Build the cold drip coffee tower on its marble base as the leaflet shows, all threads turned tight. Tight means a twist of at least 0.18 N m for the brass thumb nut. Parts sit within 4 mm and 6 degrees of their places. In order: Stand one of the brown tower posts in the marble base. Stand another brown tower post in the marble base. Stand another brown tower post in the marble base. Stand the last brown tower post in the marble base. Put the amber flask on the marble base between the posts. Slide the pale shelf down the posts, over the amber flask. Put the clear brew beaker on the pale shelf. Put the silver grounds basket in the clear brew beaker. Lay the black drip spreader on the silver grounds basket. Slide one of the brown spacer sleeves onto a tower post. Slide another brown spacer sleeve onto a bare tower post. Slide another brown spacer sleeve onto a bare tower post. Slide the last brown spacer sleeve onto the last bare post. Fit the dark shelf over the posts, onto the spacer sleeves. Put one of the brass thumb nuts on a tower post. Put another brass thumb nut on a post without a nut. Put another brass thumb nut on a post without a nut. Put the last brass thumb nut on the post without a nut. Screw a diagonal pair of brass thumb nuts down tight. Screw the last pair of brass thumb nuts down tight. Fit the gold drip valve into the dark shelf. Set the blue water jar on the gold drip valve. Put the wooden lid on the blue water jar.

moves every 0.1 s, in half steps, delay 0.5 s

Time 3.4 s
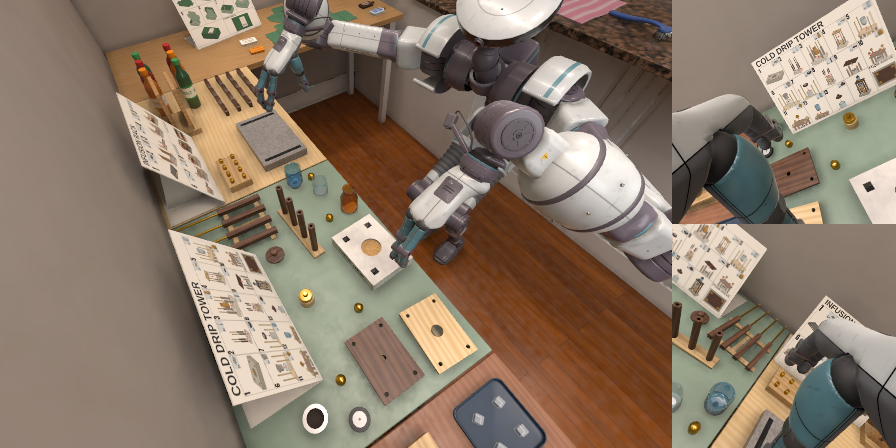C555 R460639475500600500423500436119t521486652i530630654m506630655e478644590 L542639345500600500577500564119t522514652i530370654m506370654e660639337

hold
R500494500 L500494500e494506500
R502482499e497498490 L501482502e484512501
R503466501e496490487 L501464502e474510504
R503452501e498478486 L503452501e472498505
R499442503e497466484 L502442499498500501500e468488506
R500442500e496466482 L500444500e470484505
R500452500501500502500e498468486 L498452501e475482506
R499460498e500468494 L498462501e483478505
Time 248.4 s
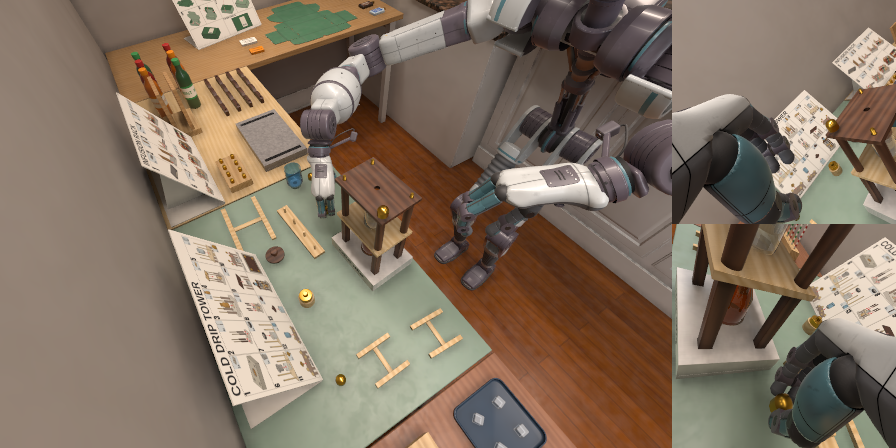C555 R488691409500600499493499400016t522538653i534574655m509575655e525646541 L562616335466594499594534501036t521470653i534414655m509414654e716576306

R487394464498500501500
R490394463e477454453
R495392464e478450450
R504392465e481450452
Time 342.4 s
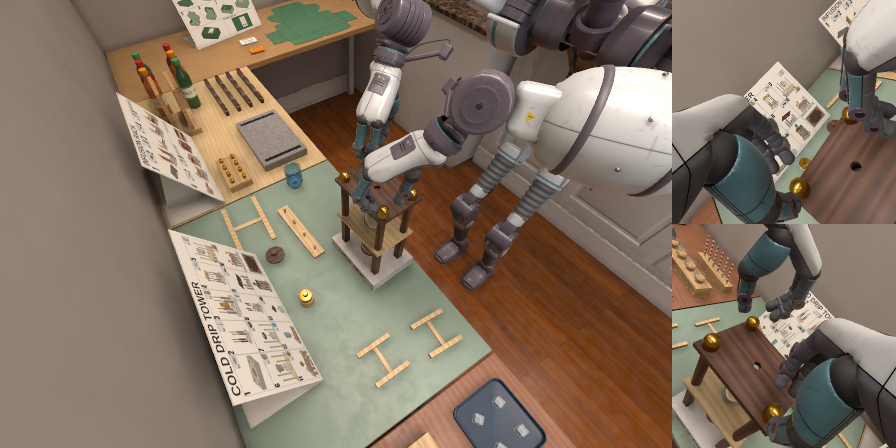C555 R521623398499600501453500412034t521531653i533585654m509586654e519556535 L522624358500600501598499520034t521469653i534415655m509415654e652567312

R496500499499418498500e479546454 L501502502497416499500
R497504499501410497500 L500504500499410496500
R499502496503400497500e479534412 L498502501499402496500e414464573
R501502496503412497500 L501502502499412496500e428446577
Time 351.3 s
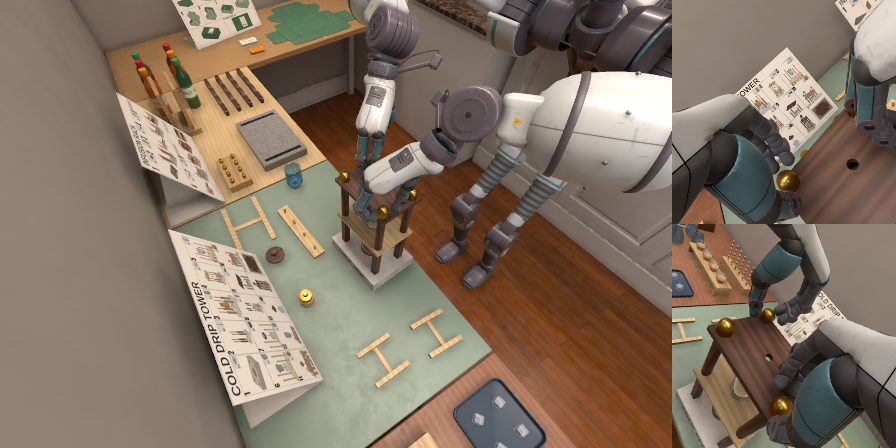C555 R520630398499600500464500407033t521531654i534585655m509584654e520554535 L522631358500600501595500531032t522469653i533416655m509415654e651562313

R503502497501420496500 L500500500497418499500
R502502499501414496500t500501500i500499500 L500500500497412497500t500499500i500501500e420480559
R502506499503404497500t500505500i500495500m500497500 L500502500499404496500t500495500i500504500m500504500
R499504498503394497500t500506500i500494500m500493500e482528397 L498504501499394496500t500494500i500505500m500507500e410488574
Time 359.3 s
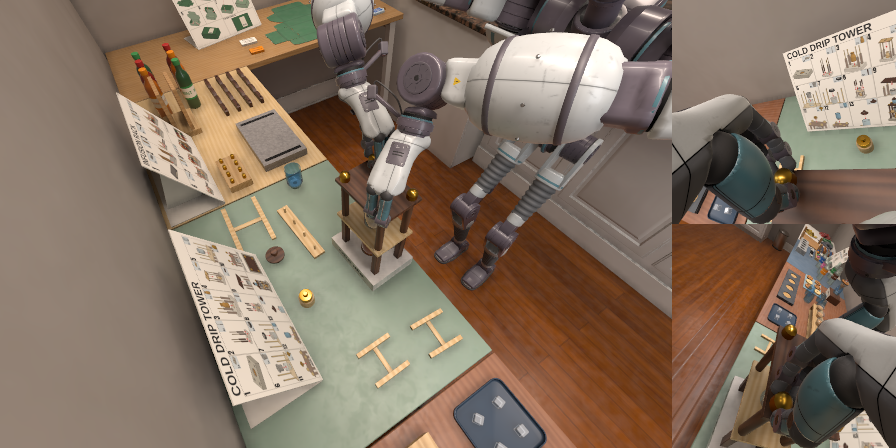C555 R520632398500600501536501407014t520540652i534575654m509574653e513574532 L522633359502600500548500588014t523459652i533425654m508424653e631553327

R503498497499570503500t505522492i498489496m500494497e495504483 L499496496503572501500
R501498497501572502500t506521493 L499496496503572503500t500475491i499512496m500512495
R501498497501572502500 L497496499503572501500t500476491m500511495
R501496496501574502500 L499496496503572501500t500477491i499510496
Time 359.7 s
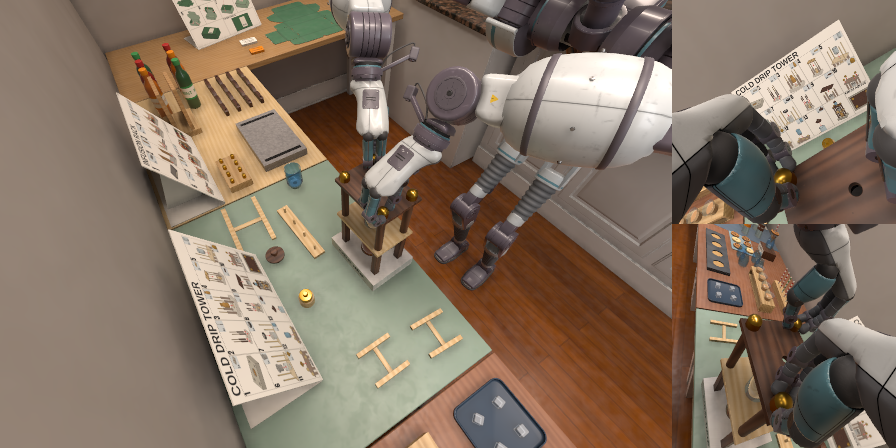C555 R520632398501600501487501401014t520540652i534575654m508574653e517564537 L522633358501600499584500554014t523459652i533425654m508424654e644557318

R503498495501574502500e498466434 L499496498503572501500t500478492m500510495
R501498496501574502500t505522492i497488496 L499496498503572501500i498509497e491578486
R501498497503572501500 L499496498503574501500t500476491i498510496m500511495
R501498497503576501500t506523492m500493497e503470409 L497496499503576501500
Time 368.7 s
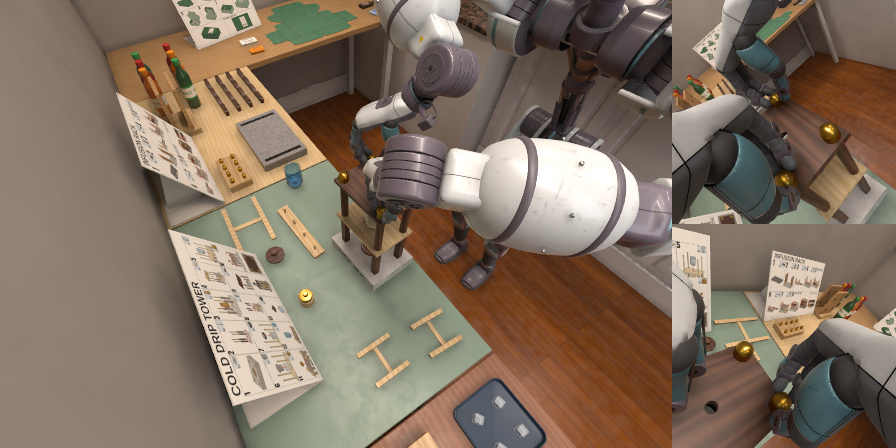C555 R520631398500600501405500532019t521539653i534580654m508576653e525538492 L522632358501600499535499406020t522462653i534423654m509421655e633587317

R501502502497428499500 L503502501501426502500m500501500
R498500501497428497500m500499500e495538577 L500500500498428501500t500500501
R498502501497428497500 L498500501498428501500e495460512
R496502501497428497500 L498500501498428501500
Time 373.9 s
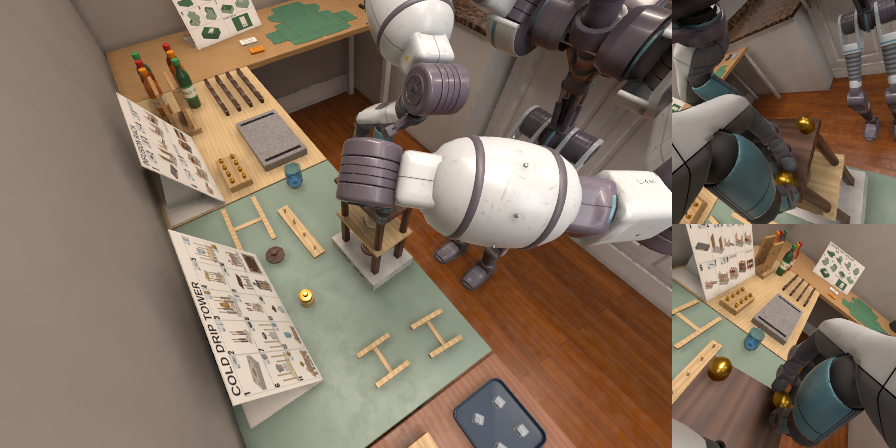C555 R520632398500600500441500581014t521541652i534578654m509574653e525541482 L522633358499600501476501403015t522461652i534426654m509424654e620589325

Rt503516495i498489496m500496498 Lt500481495i498509498m500510496
hold
Rt504518494i498488496m500495498 L501498502
Rt504521493i498487496m500493497 Lt500480493i499509496
Rt504523492i497486495m499492497 Lt500484495i499507497m500509496
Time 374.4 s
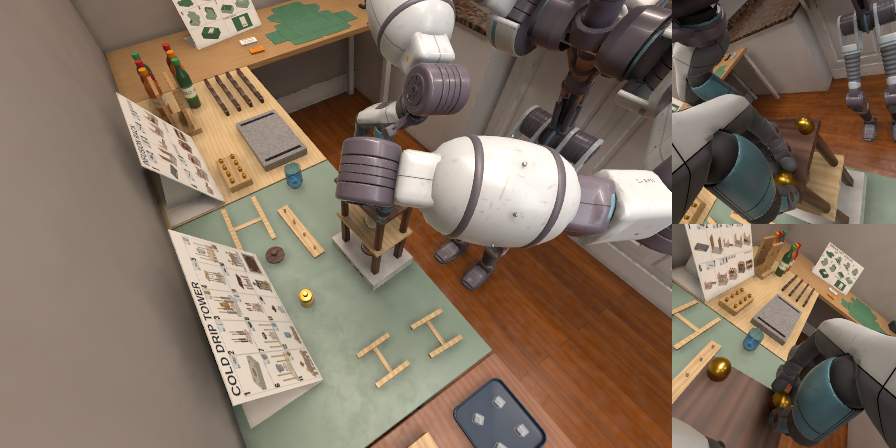C555 R520632398500600500441500581015t522541653i534578654m509575653e525541481 L522633358500600501476501403015t521461652i533426654m508424654e620589325

R499494503500498500500t502511497i499493498m500496499 L500498500498498501500t500492498i499503499m500504498
R499494503500496500500t500499500i499500500m500501500 L500496500500494500500t501500500i499500501m499500500
R501494502500468500500i500501500 L500496500500466500500t500501500i500499500m500499500
R500494500500426500500i500501500e494488554 L501496502500426500500t500501500
R503496501498396501500t500500499i500501500m500501500 L503496501500398500500i500499500m500499500
R503496501498388501500t500499500i500502500m500502500e486498603 L504496501501388502500t500501500i499499500m500499500e613482439
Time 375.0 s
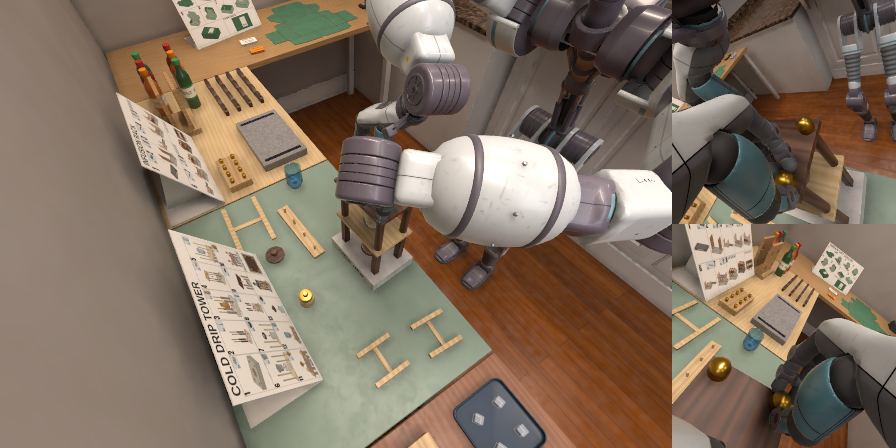C555 R520632398500600500441500581015t522541653i534578654m509575653e525541481 L522632358500600501476501403015t521461653i534427654m509424654e620589325

R501500504498392501500t500494500i500505500m500506500 L503498501501392504500t500505500i499494500m500495500
R499500503498402501500i500505500m500508501e488516607 L500498500501402504500t500506500i500492500m500493500e591460463
R499504503497410499500t500495500i500503500 L500500500503410503500t501504500m501494500
R498502501497418499500m500502500e490530600 L500500500501418504500m501498500
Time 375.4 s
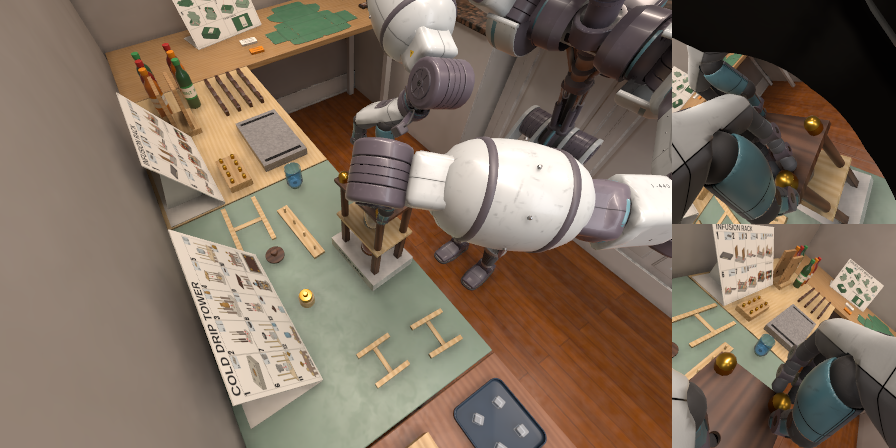C555 R520631398501600501424500565019t522538653i534579655m509576653e525540486 L522632358501600500499500400020t521463653i534424654m508422654e626589321

R501502502497422499500 L502500499501422504500e546446492
R503500501497426499500 L501498502501426504500m500501500
R501500502497428499500m500500501e495538577 L502498499501428502500e515440508
R498502501497428499500 L501500502498428501500e499454511
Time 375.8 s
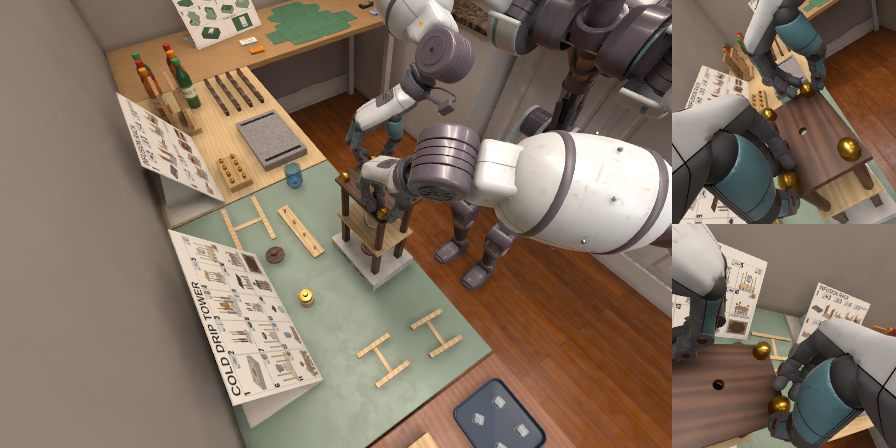C555 R520630398500600501400500497028t522534653i534584655m509582654e522541506 L522632358501600499566498425028t521467653i533419655m508418655e645584312

R498502501497426499500 L498500501498426501500
R498504501499428496500 L498502501498428501500
R498504501499430496500e495536537 L497500499498430501500
R497502499499430496500 L500500500498430501500
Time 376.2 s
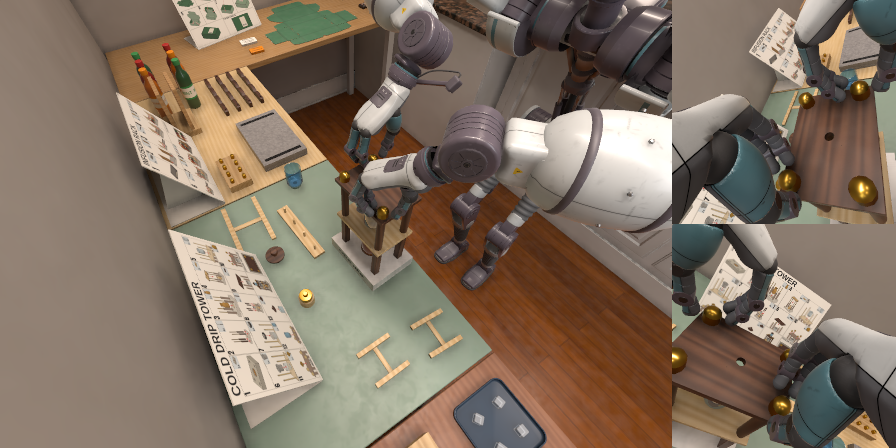C555 R520630398499600501416500445032t521532653i534585655m509584654e520547523 L522632358501600501596499471032t522469653i533416655m509416655e653573310

R499500498497430497500e486554517 L500500500498430501500
R500502500499430496500e479576507 L501500502497430499500e445474532
R498504501499430498500 L498500501497428499500
R496502501499428498500 L498500501497426499500e430474545
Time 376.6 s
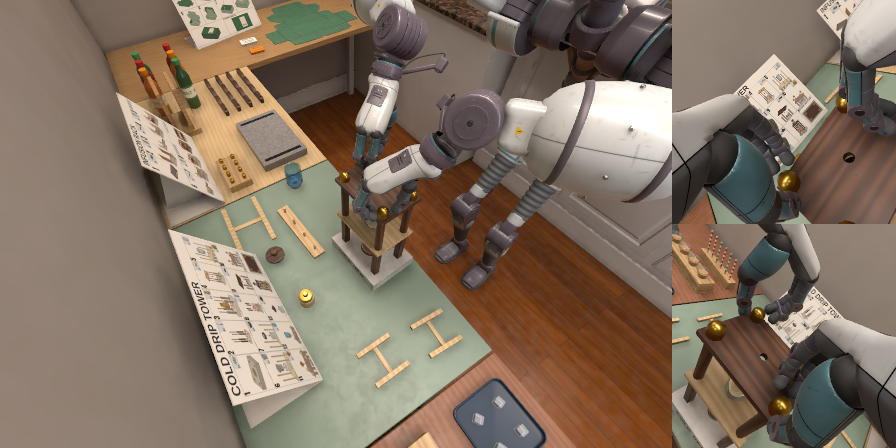C555 R520630398499600501453500412032t521532653i534585655m509584655e519554534 L522632358501600501598499520032t522469653i533416655m509416655e652566312

R499502498501422497500 L500502500497420497500
R501502497501414497500 L500500500497414497500e421482554
R501506497501408497500t500501501i500497500m500497500 L500502500499408498500t500498500i500503500m500503500e416488560
R499506498501398497500t500505501i500494500m500494500e479536408 L498504501499398496500t500495500i500505500m500505500e413484569
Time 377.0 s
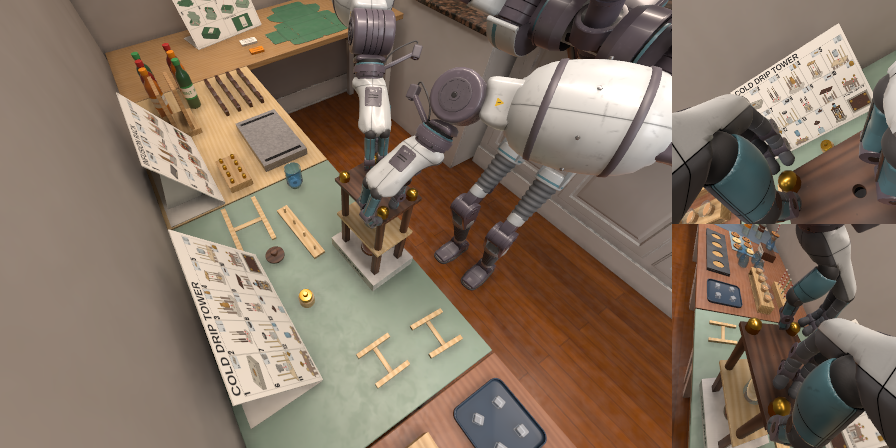C555 R520630398499600500500500400032t521532653i534585655m509584655e517564537 L522632358500600502577499563032t522469653i533416655m509416655e644561317

R501504497503402497500t500508500 L498502501497404497500t500492500i500505500m500505500e419460582
R503502497503440497500t500506500i500494500m500494500 L499500503497442497500t500496500i500506500m500505500e449454564
R504502499503482497500t500505500i500495500m500495500 Lt500502500i500506500m500505500e484462535
R504500501502504499500t500505498i499498499m500498498 L506498498497502499500t500497499i500502499m500502499
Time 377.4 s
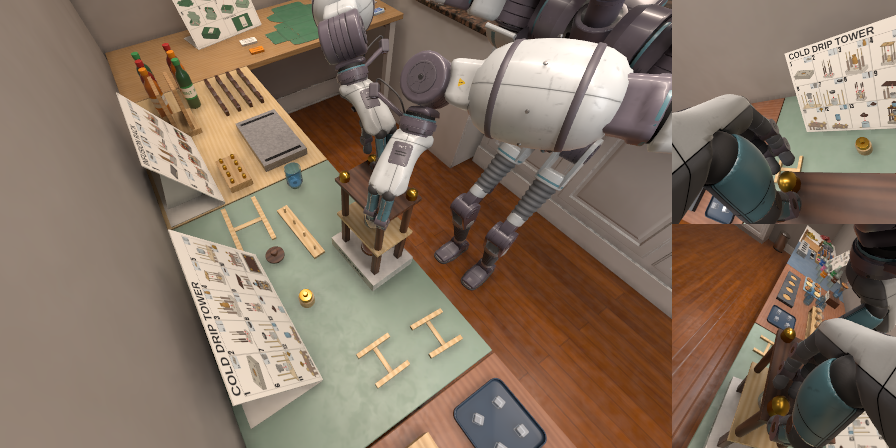C555 R520630398498600500551501414032t521532653i534585655m509584655e513575531 L522632358500600501534499594032t522469653i533416655m509416655e630557325

R504500499502520499500t501517494i498493497m500494496 L504498499497520499500t501485496i499505498m499506497
R502502499502558499500t503525491i498489496m500491495e507486555 L499500498500558500500t502477493i499508496m499509495e541490470
R500500500500592500500 L499498498500590500500t502478493i499509497e570502442
R503498501498600501500t504529489i498487495m499488495 L504496499500600500500t502477492i498511496m500510495
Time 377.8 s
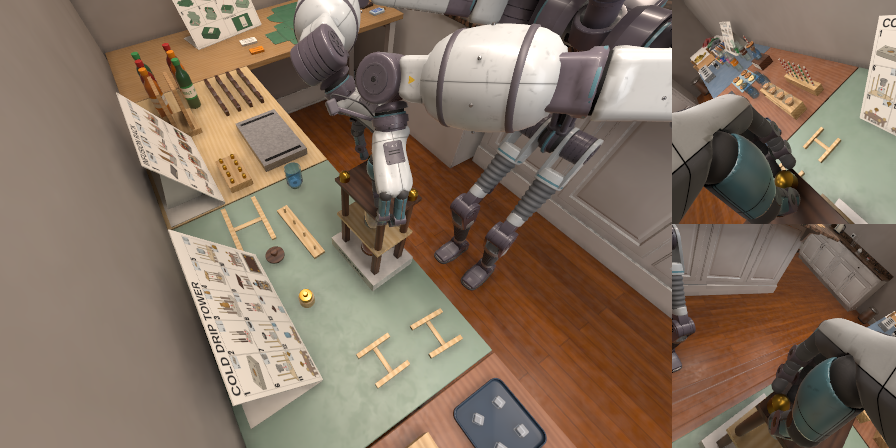C555 R519631398500600499591500458020t522538654i534579655m509578655e510580516 L522633358500600501476499597021t521463653i533421655m509421655e617551338

R504500501498592501500i497486495 L506498498501594502500t502474491i498512496m500512495
R504500499498584501500t505530489i497485495m499487495e520458557 L501498497501584502500t502473490i498513495e577516444
R501500497498578501500 L501496497501578502500t502472490i498515495m499514494
R501500497496572501500e521446527 L499496498501574502500e568518456
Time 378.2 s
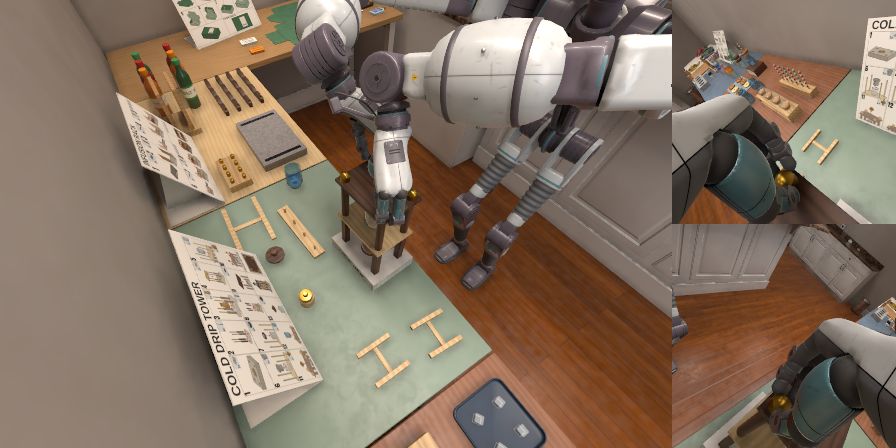C555 R520631398500600500582500443016t521540653i534577654m509575653e510579519 L522633358501600500491500600016t522461652i533425654m508424654e619549337

R502500499496570501500t505527490i498487496m500490496 L499498498503572503500i497514495
R502500499498570501500t504525491i498489496m500491496 L501498497503570503500e561526462
R501502497500570500500t504523492m500492497e506474492 L501498496503570501500
R501502497500570500500t504521493i499490497m500493497e496500480 L499498496501570502500t501473490
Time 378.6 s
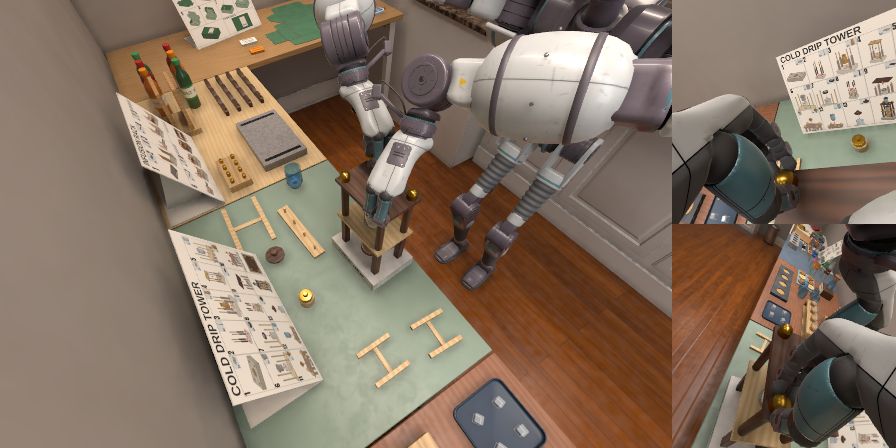C555 R520631398500600501531501405014t520541652i533576654m508574653e514571534 L522633358501600500553499585015t523460652i534425654m509424653e634552325

R501502497500572500500t504520493i499491497 L499498496501572502500
R501502497499572503500 L499496498503572501500t501474491i498513496m500512495
R501502496501572502500t504519494 L499498496503572501500
R501500497501574502500t504520494 L499498496503572501500
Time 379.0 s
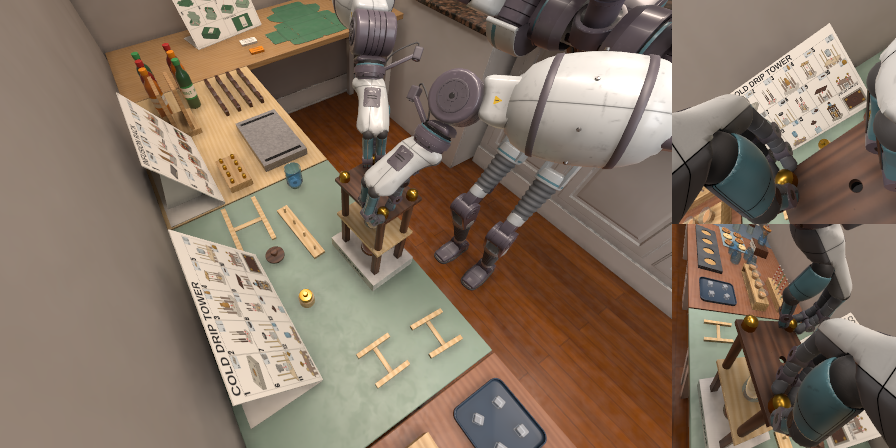C555 R520631398500600500482500402014t521540653i533576654m509574654e518562538 L522633359501600500587499549015t523460652i534425654m508424653e646556318

R501502497503574501500t504521493e499468425 L497498499503572501500t501476491i497512495e495588485
R501502497503574501500 L497498499503574501500t500477492i497511496m500511495
R501502496503576501500e503464411 L499498498503576501500t500478493
R501502496503580501500 L499498498502580499500t500479493
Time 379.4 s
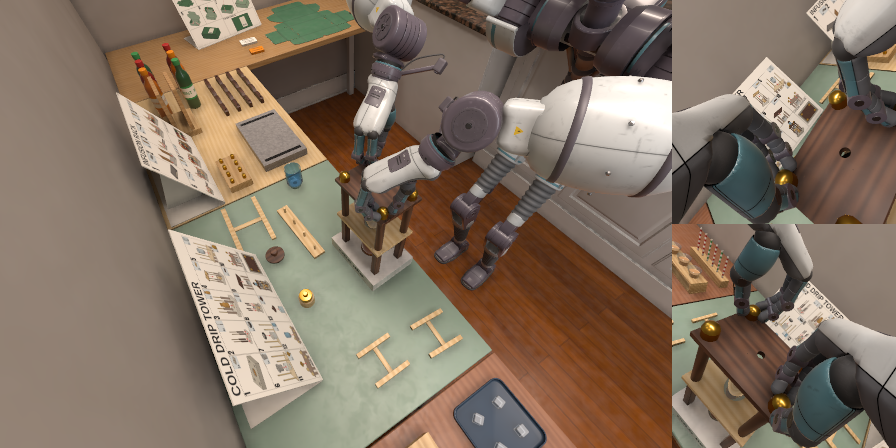C555 R520631398501600500438500421015t521540653i534576654m509575654e517560533 L522632358501600499600499502015t522460652i534425654m508424654e653563313

R499502498503584501500e508474399 L497498499502586499500
R499502498502594499500 L497498499502594499500
R499502498502604499500e517478388 L498498501500604500500
R501502497504610499500e533454385 L498498501499610498500
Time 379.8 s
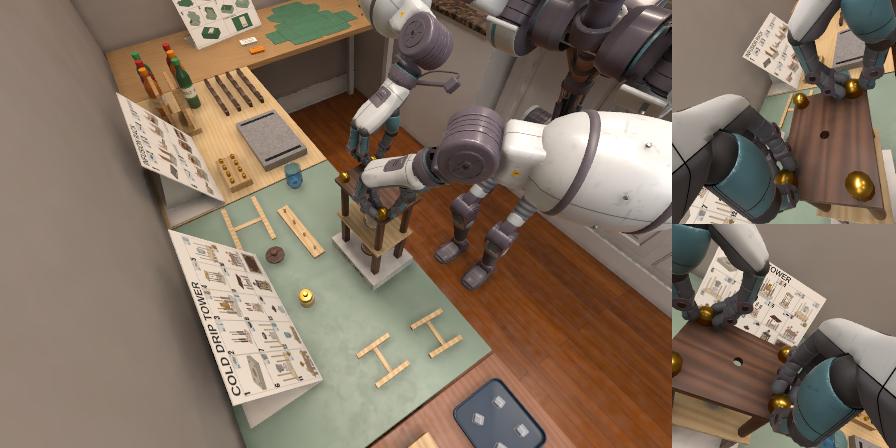C555 R520631398500600499408500461015t521540653i534576654m509575654e517555520 L522633358500600499589499454015t522460652i534425654m509424654e652577310

R501502497504612501500e549434388 L499498503499614498500t500478492
R502500499504584501500t505522493i498490497m499492497e543446417 L499498503499584496500
R500500500503542501500 L499498503499542496500
R500500500502512499500 Lt501476491m499512495
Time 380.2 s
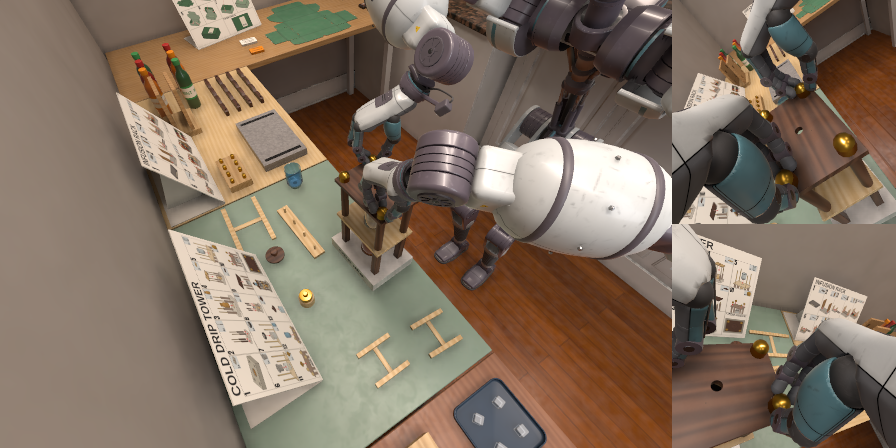C555 R520631398501600499402501518015t521540653i534576654m509575654e518551502 L522632358499600500549500413015t522460653i533425654m509424654e641588313

L501498502499502498500
Rt504520493 Li498512495
Rt503513496i498492497m500496498
Lt501475491i498513495
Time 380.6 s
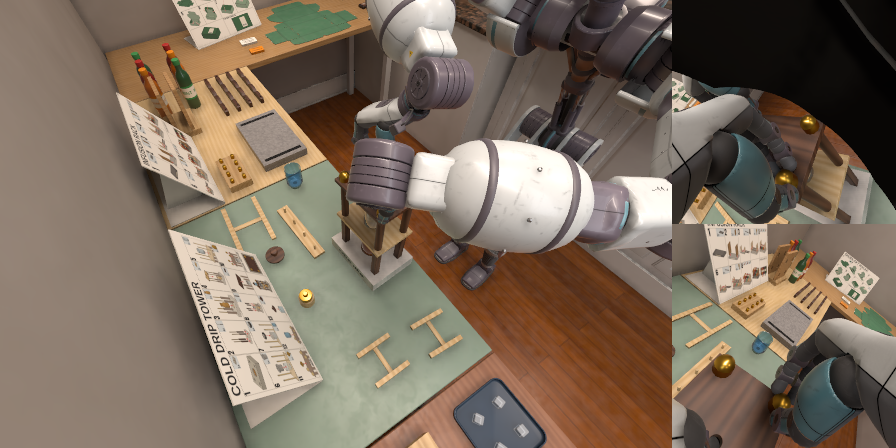C555 R520631398500600499437501577014t521541653i534576654m509575654e525541483 L522633358499600501481501402015t522460652i533425654m509424654e622591323

Ri498492498m500496499 Lt501477492i498512496
R498500501500498500500t501506498i499496499m500498499 L500496500500498500500t500489497i499505498m500505498
R498500501500494500500t500501500i501500500m500499500 L500496500500494500500t500501500i499500500m500500501
R498498501500462500500t500499500m500501500e500490525 L500496500500462500500i500499500m500499500
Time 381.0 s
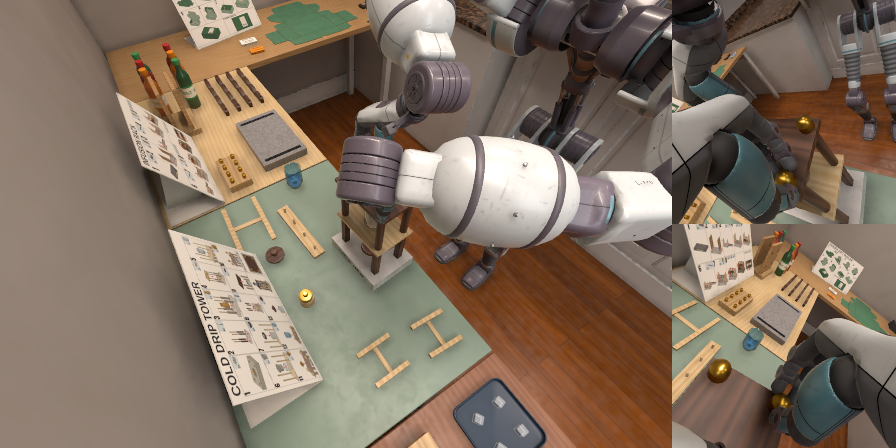C555 R520631398500600500441500581014t522541653i534577654m508575654e526540482 L522633358500600501476500403015t522460652i533425654m508424654e620590325

R500498500500422500500i500501500 L500496500500422500500
R503498501498394501500i500501500e489490585 L502496499500394500500t500500499i500499499m500499499e604492438
R503498501498388501500t500499500i500503500m500502500 L503496501501388502500t500501500i500498500m500498500
R501498502498394501500t500495500i500506500m500507500e486508609 L503496501501394504500t500505500i500494500m500494500e604470452
R499502503498404501500t500493500m500509500 L501502502503404503500i500493501m500494500
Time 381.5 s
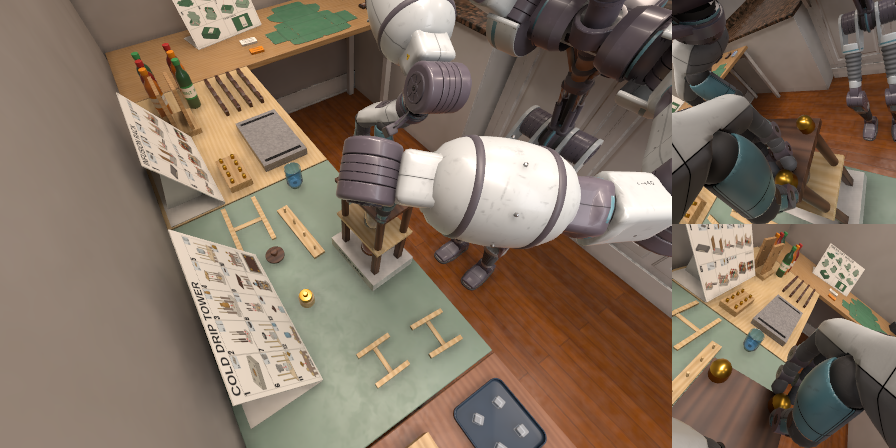C555 R520631398500600500440500580016t521539653i534577655m508575654e526540482 L522632358500600500477500403017t521461653i534424654m508423654e620590325

R498500501497410499500t500495500m501507500e487524605 L500502500503410503500t500504501i500495501e573454473
R498498501497418499500i499501500m501502500 L500502500501418504500t500502501m501499500
R498498501496424499500 L502500499501424504500
R501500502497426499500e493538584 L503500501501426504500e527444500
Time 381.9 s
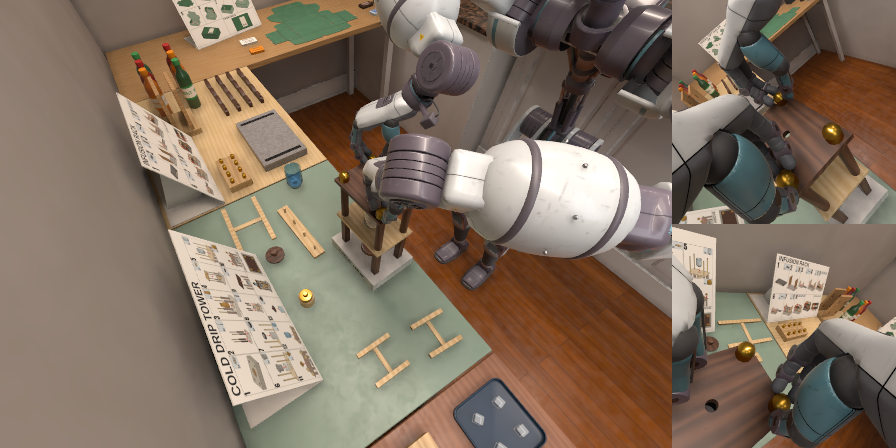C555 R520631398500600501404500529019t522539653i534579655m508577654e524538496 L522631358501600499539498408020t521462652i534423654m508421654e636588315

R498500501497426499500m500500501 L501500502501426502500
R500498500497426499500e497536570 L501500502498426501500e499458509
R498500501497426497500 L500502500498426501500
R498498501497426497500e499532549 L498502501498426501500
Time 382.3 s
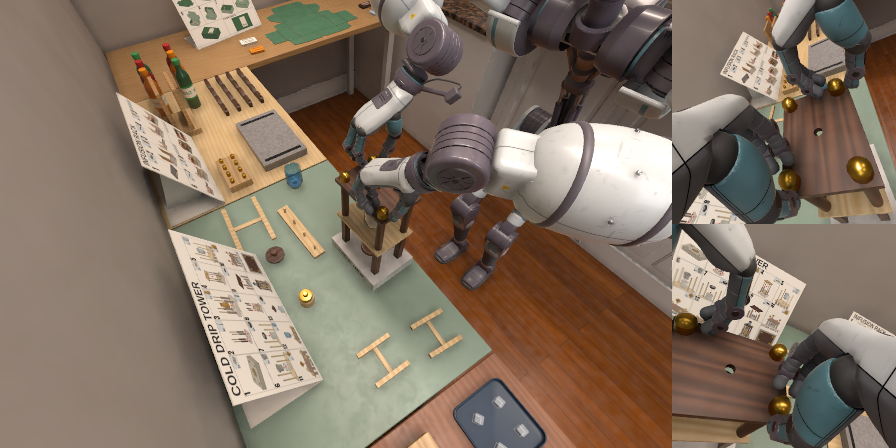C555 R520631398500600502406500467032t522532653i534584655m509585654e521543515 L522632358501600500586499449031t521467653i534416655m508415654e650579310

R498502501497428497500 L498502501498428501500
R497498499497430499500e489548526 L500502500498430501500
R497500499499432498500e478580515 L500500500498430501500e452472528
R497500499499430498500e472598505 L500502500497428499500
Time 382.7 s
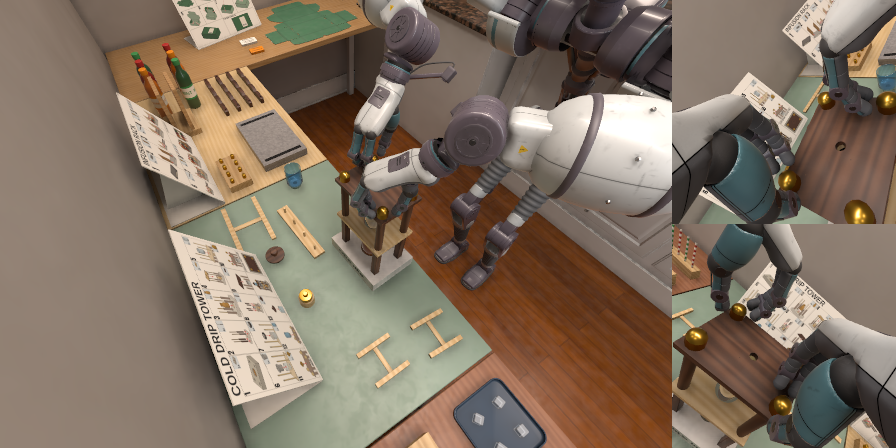C555 R520631398499600502434500425032t521532653i533584655m509585655e520550529 L523632358501600501600499497031t521468653i534416655m509416654e654570311

R498502501499428496500 L498502501497428499500
R498502501499426496500 L498504501497426497500e432478543
R499502498501420497500 L500502500499420496500
R501500497501414497500 L500500500499414496500e421484554
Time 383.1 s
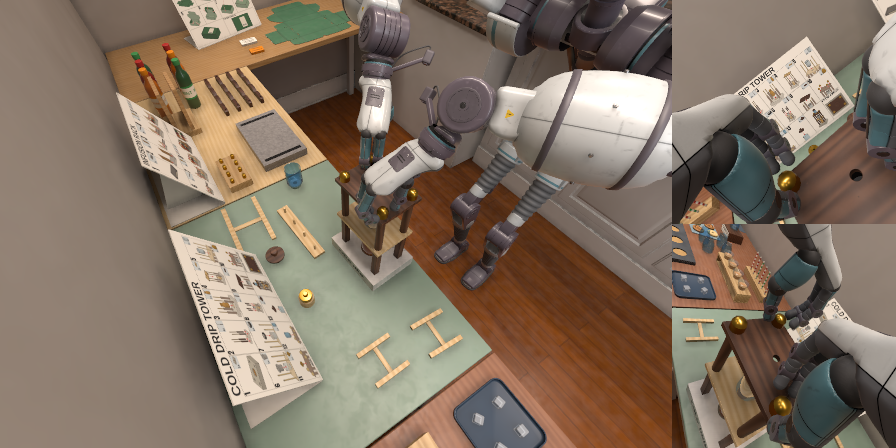C555 R520631398499600501478500402032t521532653i533584655m509585655e519557537 L522632358500600501589500545031t521468653i534416655m509416654e648565314

R499502498501406497500t500502500i500497500m500496500e480536424 L500502500497406499500t500495500i500504500m500503500
R499504498501396497500t500506500i500494500m500494500 L498504501497396497500t500494500i500506500m500506500e414462580
R499500496501410497500t500509500i500495500 L498502501497408497500t500494500i500506500m500505500e426444584
R501502497503450497500t500503500i500495500m500494500 Lt500499500i500506500m500505500
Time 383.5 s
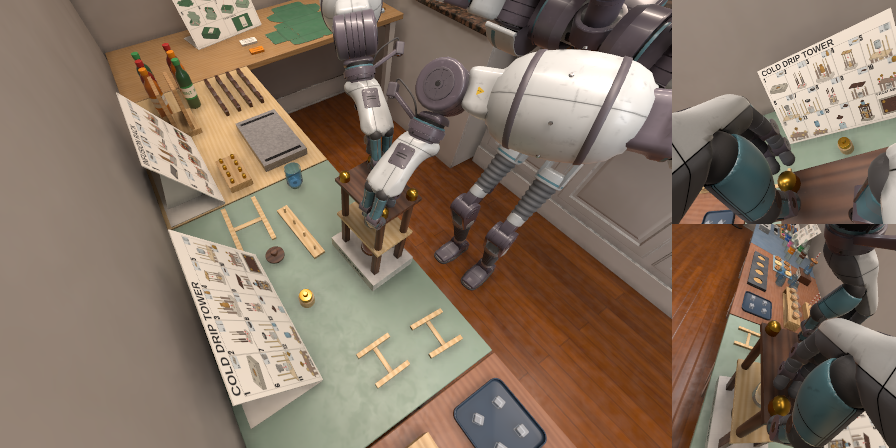C555 R520631398499600500527500404032t521532653i533584655m509585655e514573536 L522632358499600501557499582031t521468653i534416655m509416654e637560320

R502500499504488499500t500498500i500495500m500495500 L502500499497488497500i500505500m500505500
R506500498502506499500t500503499i500497499m500498499 L506500498499506498500t502492498i499503499m500503499
R504498499501528502500t501517496i499494498m499495497 L504500499500526500500t502480494i498507497m499506497e518490490
R500500500501566502500t502522494i499494498m499493496 L500500500500566500500t503472490i498510495m499509495
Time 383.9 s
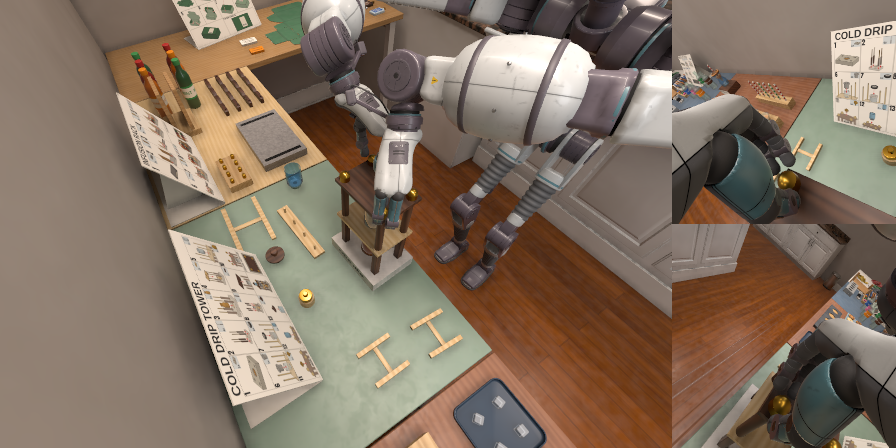C555 R520631398499600499579500439027t522534653i533582655m509581655e510580522 L522632358499600502497498600025t521465654i534419655m509418654e622557332

R501500502500594500500t502516496i499496499m500495498e515474588 L500500500500594500500t502472490i498512495m499510495
R503498501497598499500t503517494i499493497m500494497 L504498499500598500500t503470489i498514495m499512495e581516432
R504498499497590499500t503520493i498490497m500492497 L503498497501592502500
R503500497497582499500t504523492i498489496m499491496 L501498496501584502500t503470489i498515495m500513495e576524442
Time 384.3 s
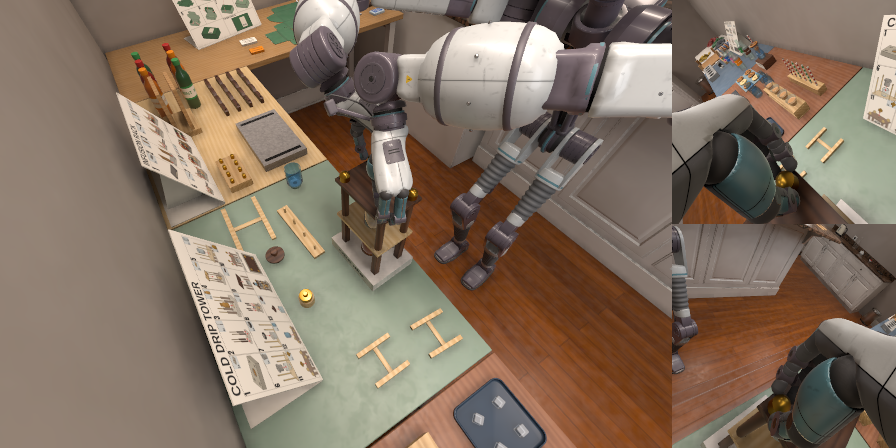C555 R520631398500600499590500456020t522536653i534576655m509576655e510582516 L522632358500600500477500597019t521464654i534425655m509423655e617552338

R501500497498576501500t504526490i498487496m499489495 L501498496501576502500t502471489
R502498499498572501500t505529489i498487495m499488495e519450526 L501498497501572502500t502472490m500512495e565518459
R502500499498570501500t505528489 L499498498503570501500t502474491i497513496
R501500497498570501500t505529489i497485495m500487495 L499498496503570501500t501476491i497512496m499511495
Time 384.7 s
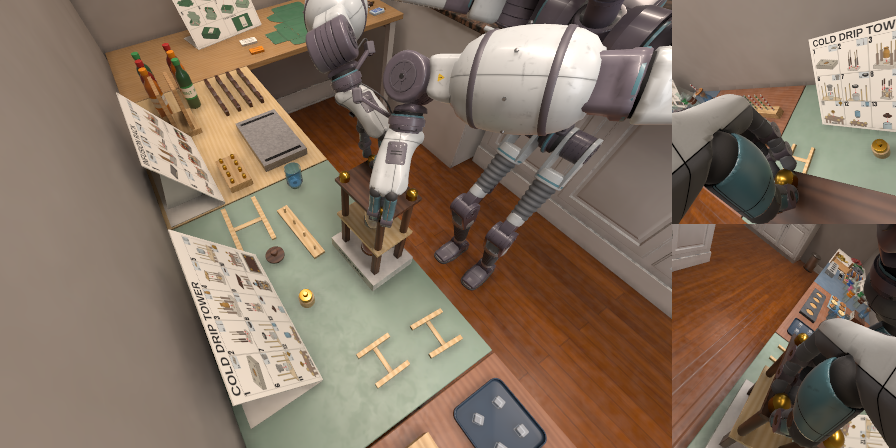C555 R520631398499600501555501416016t521540653i534577654m509575654e512577529 L522632359501600500529500596015t522460653i534425654m508424654e628551330

R501500497499570503500e502482493 L499500496503570503500t501477492i497511496m500510495e553530469
R501500497501570502500e493506479 L499500496503572503500t501479493i498511496m500509496
R501500497501572502500t505527490i498486496m499488495 L499498498501572502500t501480493i498510496
R501500497500574500500t504525491i498487496m499489495 L499500498501572502500
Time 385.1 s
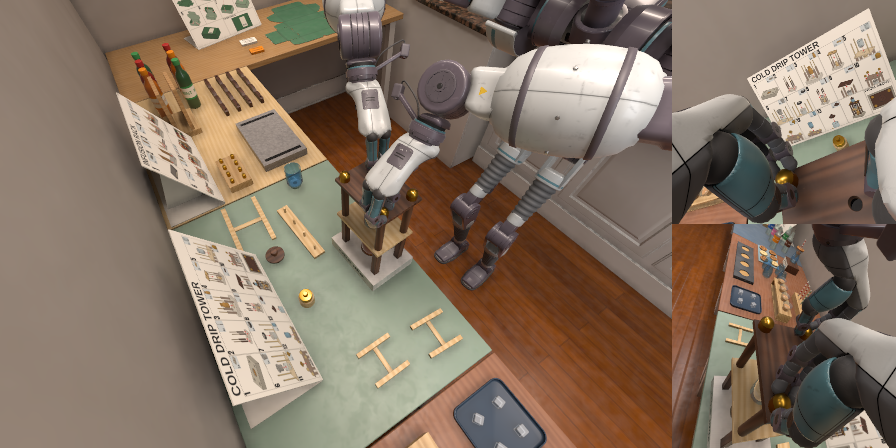C555 R520631398500600501504501400014t521541652i534576654m508575653e515569537 L522632358501600499574499567015t521459653i534425654m509423654e641556320

R501500496501574502500t504523492i498488496m500491496 L499500496503572501500t500480493
R501500497501572502500t504521493i498489496e496472434 L499498496503574501500t500478493i498511497m500510496
R501500496501572502500t504520493m500492496 L499498496503574501500t501476492i498513496m500511495e492568488
R501500497501572502500t504519494i498490497m500492497 L497498499503574501500
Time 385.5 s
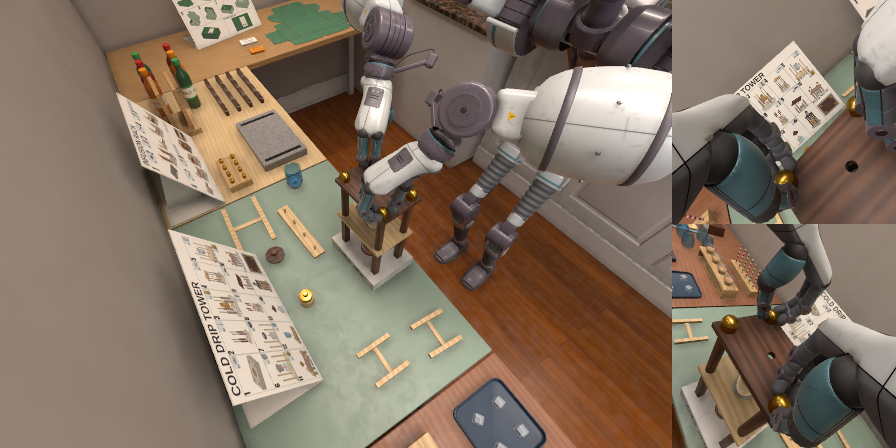C555 R520631398500600500457500410014t521541652i533576654m509574654e516565536 L522632358501600500597499525015t521460653i534425654m509423654e651561314

R501500497503578501500e501470410 L497500499502576499500t501477492i498512496
R499500498503582501500t504520494 L497500499502580499500t500478492m499510495
R499500496503588501500e507474397 L498500501502586499500t500479493i498511496m499510496e435550520
R501502496502596499500e516462392 L498500501502596499500t500480493
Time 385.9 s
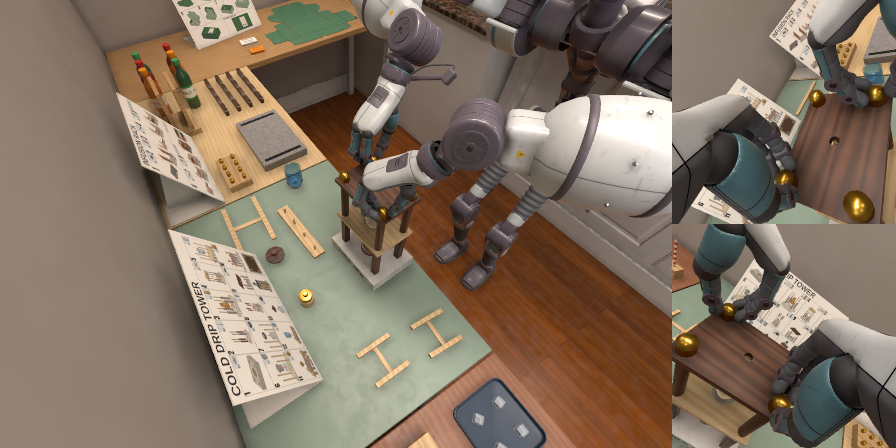C555 R520631398500600500419500441014t521540652i534576654m509574654e515562527 L522632358501600499597499475015t521460653i534424654m509423654e653570311

R501502497504604499500e534436382 L498500501501606497500i498510496
R499502498504612499500t503518494i499490497m499493497e547424382 L498500501501612497500
R499500498504610501500e554424391 L499500503499610498500
R499500498503576501500i498491497e542448426 L499500503499576498500
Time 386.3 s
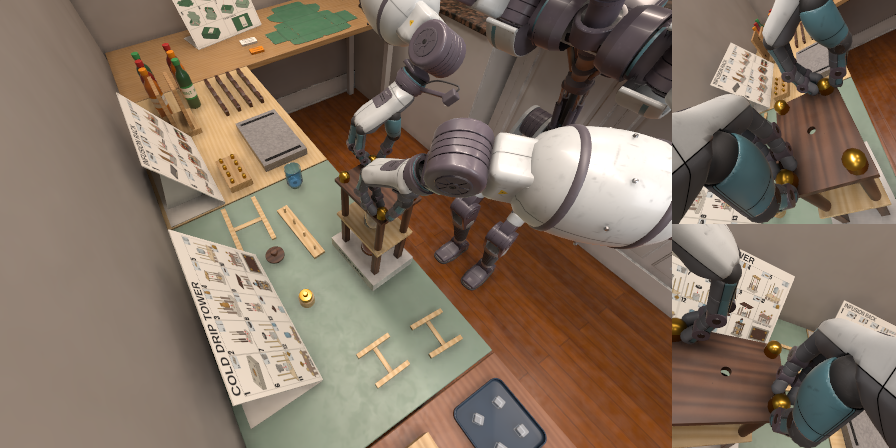C555 R520631398500600499401500490015t521540653i533576655m509574654e515557511 L522632358500600499572499430015t521459653i534425654m509423654e647582311

R500500500503534501500i498490497 L499498503499536498500t502478493i497511497m500511495
hold
Rt504520493i498489496m500492496
Rt503515495i498492497m500494497
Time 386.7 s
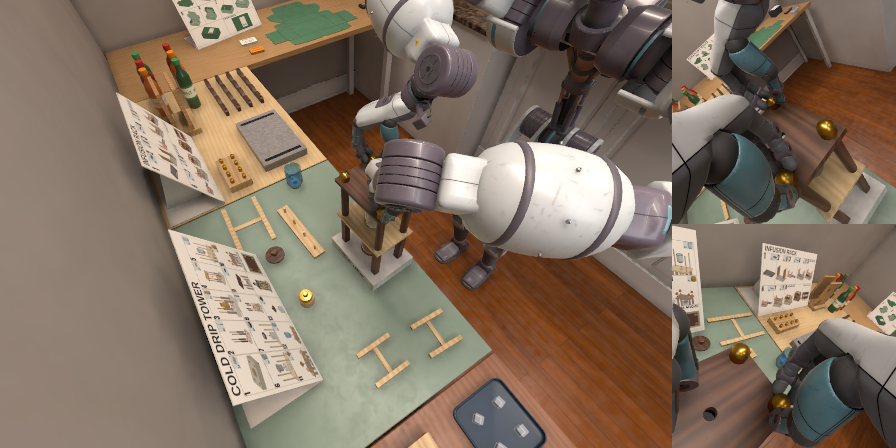C555 R520631398501600499417501556015t522540653i534577655m509575654e521546491 L522632358499600500510500400015t520459653i534425654m508423654e630589318

Rt503513496m500495498 L499500503499500498500
Rt503515496 Lt501480493i498510496m500510495
R500502500t503517495i499490497m500493497
L500500500t501481494m500509496
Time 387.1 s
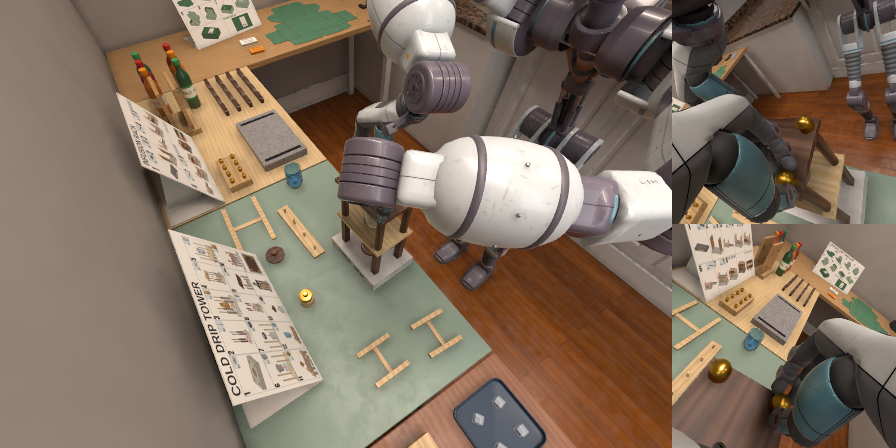C555 R520631398500600500441500581015t521540653i534577655m508575654e526540482 L522632358499600501476501403015t520459653i534425654m508423654e620589324

Lt501480493
Rt504519494i498489497m500492497 Lt501478493i498511497m500510496
Rt504522493i497488496m500491496
Rt504524492i497487496m500490496
